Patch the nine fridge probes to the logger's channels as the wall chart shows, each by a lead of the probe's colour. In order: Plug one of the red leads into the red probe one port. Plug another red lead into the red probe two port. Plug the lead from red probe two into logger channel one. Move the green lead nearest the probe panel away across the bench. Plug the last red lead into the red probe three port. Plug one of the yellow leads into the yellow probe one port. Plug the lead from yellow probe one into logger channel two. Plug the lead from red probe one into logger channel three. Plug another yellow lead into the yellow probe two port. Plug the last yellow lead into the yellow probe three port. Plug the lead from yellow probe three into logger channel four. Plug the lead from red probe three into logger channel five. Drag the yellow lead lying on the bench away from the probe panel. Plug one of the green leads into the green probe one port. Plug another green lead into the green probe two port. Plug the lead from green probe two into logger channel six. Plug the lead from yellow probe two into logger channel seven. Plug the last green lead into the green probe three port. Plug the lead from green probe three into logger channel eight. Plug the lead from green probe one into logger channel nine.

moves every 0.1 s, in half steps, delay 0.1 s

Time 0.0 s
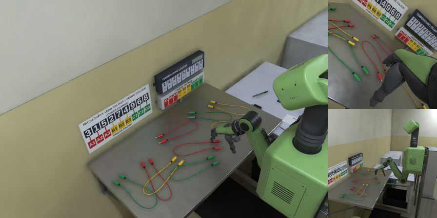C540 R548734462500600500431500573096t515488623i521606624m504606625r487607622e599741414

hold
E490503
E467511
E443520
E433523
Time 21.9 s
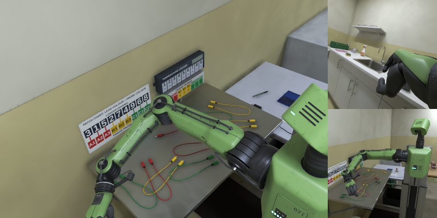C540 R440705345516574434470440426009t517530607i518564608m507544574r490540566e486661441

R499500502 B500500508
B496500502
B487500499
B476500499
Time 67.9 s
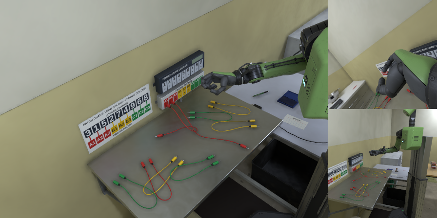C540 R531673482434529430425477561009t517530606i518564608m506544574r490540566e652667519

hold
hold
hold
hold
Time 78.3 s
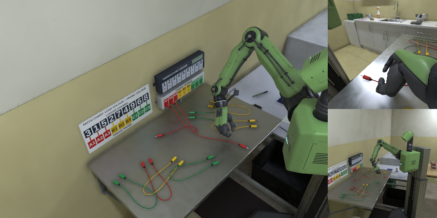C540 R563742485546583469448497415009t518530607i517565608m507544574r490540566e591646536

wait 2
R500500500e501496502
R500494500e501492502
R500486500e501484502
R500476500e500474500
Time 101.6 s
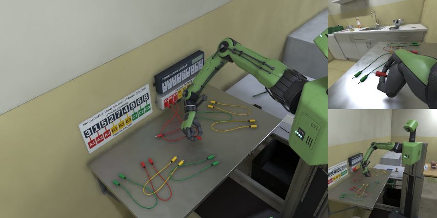C540 R519736476541573445432485429001t517535606i518557608m507545562r490543555e563654529

R464404447459500526500t503519489i504482488m500500501
R464404445457500530500t503521487i504480486
R466404443457500532500t503523485i504479484
R470408445459498530500
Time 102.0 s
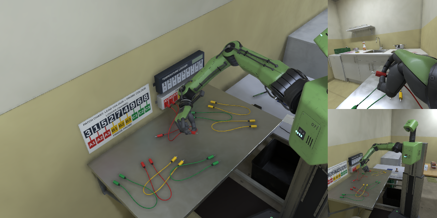C540 R511715464527561426439452437001t517535606i519557608m507545563r490543555e569662531

R474410451463498529500
R482424459467498525500t504523485
R489442468475498519500
R495464480484498513500
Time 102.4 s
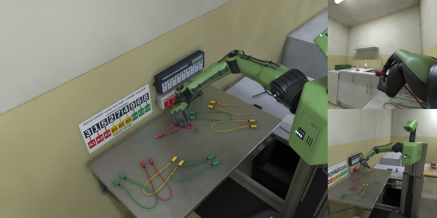C540 R507699455520547414451429450001t517535606i519557608m507545563r490543555e571671530

R498484492t503519488i504481487m500500499
Rt502515491i503485491m500500498r500501499
Rt502511494i502489494
hold
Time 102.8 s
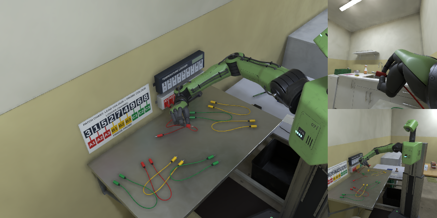C540 R507697454519545413453426451001t517535606i518557608m507545561r490544555e571673529

Rm500500501r500499500
B500500496
B500500484
B500500467
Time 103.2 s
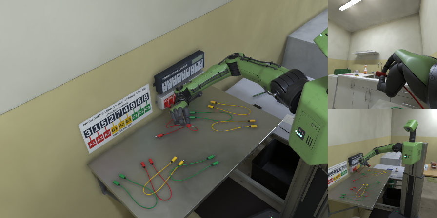C540 R507697456517545413452427452001t518535606i519557608m507545562r490543555e573673530

R500500502 B500500450
B500500439
B500500432
R500500500 B500500431
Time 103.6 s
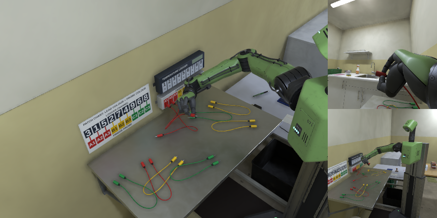C540 R515697476503545411445426461001t518535606i519557608m507545562r490543555e592673538

B500500435
B500500445
B500500460
B500500477
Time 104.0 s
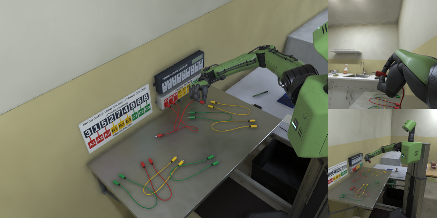C540 R527697495488545412439426471001t518535606i519557608m507545562r490543555e612673543

R499500496 B498500488
R498498494 B491500483
R501498497 B482501467
R507498501 B474501450
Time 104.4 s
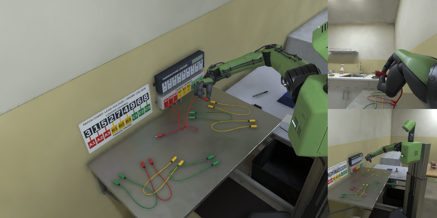C540 R533697500483546413437427474001t518535606i519557608m507545562r490543555e624673543

R511498504 B469502441
B469502441
B473501449
B481501466
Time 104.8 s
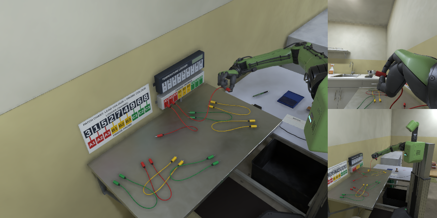C540 R563697514468545417434426485001t518535606i519557608m507545562r490543555e657673542

B490500483
hold
R494500499
R496500498
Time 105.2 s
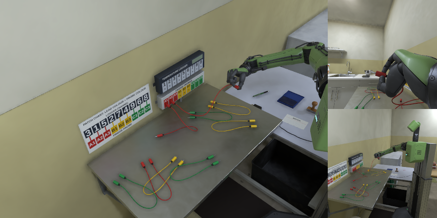C540 R567697516466545418433427487001t518535606i519557608m507545562r490543555e663673541

hold
hold
hold
hold
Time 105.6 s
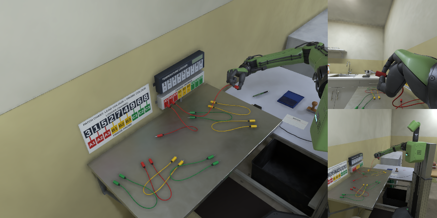C540 R567697515466545418434426487001t518535606i519557608m507545562r490543555e663673541

hold
hold
hold
R482502493497510502500
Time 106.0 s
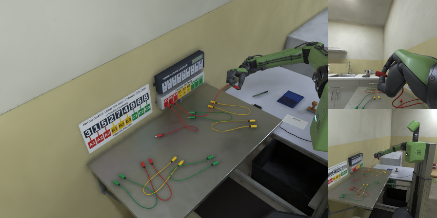C540 R567697515466545418433426487001t518535606i519557608m507545562r490543555e663673541

R460504487492520506500
R438502481486532508500
R425500479482542509500t502513493i503487492r500500501
R415494476476548508500t502515491i503485490
